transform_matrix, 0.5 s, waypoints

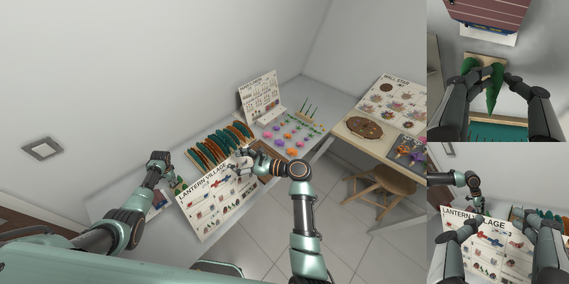R 508 -29 342, 35 85 -39, 92 -38 0, 50, tips 0 -34 146, 12 33 146, -12 33 147. L 505 291 61, 0 0 -100, 57 82 0, 16, tips 0 17 145, 12 -16 147, -12 -15 146. Base. Camera 130 10 895, 64 8 -77, 13 -99 0
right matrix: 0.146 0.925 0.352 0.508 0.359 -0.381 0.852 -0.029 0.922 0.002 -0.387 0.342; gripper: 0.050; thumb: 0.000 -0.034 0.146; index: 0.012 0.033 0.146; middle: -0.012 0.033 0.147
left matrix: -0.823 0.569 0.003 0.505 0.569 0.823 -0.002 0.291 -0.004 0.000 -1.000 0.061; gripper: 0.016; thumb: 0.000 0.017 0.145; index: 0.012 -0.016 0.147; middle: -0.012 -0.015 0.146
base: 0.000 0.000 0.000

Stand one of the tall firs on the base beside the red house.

right matrix: 0.146 0.925 0.352 0.508 0.358 -0.381 0.852 -0.029 0.922 0.002 -0.387 0.342
left matrix: -0.823 0.569 0.003 0.505 0.569 0.823 -0.002 0.291 -0.004 0.000 -1.000 0.076; gripper: 0.001; thumb: 0.000 0.011 0.143; index: 0.012 -0.010 0.145; middle: -0.012 -0.010 0.144
base: 0.000 0.000 -0.001
